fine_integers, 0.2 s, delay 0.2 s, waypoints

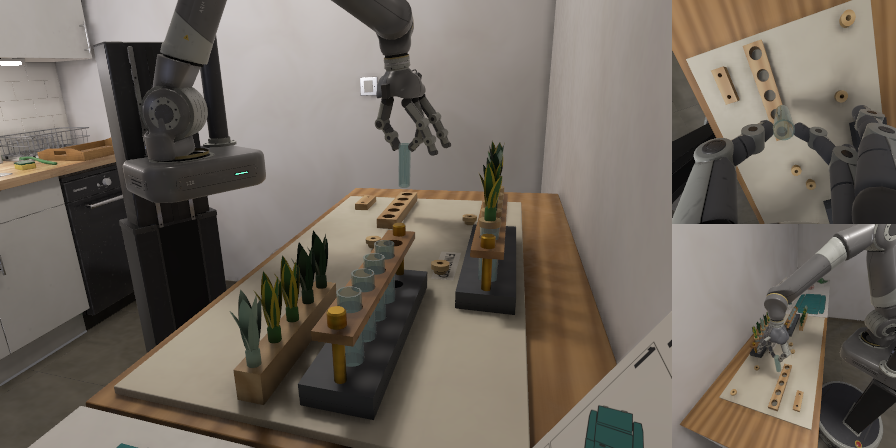R 345 453 209, -2 14 -99, 98 17 0, 24, tips 0 -25 175, 30 97 176, 0 22 178, -30 96 175. Camera 1143 -422 380, -74 60 -30, 64 77 -5
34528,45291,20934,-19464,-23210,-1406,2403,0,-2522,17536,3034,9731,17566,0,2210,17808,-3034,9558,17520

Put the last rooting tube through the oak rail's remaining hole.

37812,41416,21776,-19493,-23234,-1345,936,0,-1458,17155,3034,9747,17564,0,521,17148,-3034,9501,17546
